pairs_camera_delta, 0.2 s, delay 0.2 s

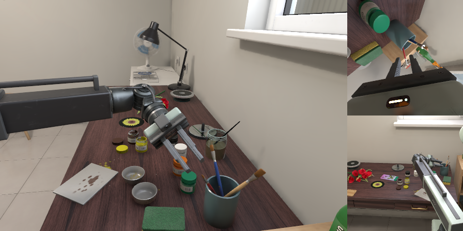R 45 111 519, 54 65 -54, 80 -59 8, 30. Camera 1193, 3 -92 -39

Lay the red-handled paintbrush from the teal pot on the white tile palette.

position x=+2 y=+1 z=-7 rotation rx=+0.2 ry=+0.9 rz=-0.5
